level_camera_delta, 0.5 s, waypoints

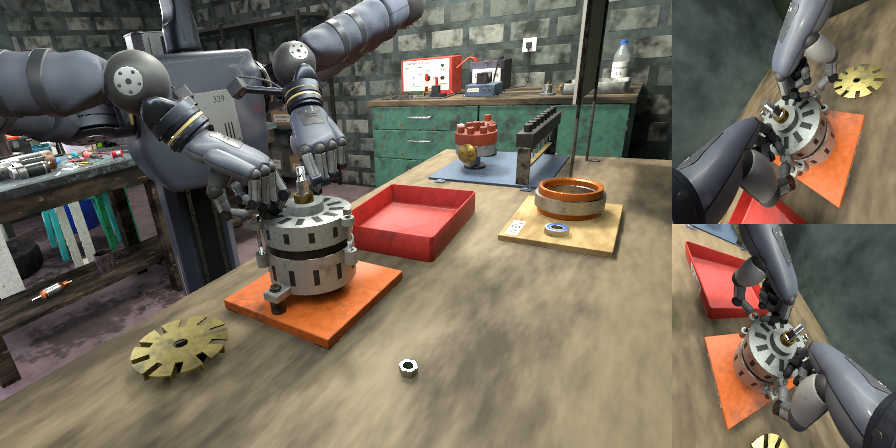R -132 203 540, 0 100 0, 100 0 5, 6, tips 17 32 106, 18 62 108, 7 44 70, -10 40 62, -22 40 55. L -55 203 646, 0 100 0, -29 0 96, 5, tips 17 -33 106, 18 -62 108, 7 -43 72, -10 -40 62, -22 -39 57. Camera 345, -3 37 93, 100 9 0

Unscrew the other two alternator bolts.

R499500501501585500499t501500500i500499499m499500505r500500503l501499505 L501500498500585500499t500500500i500501499m500500501r500499503l501500503
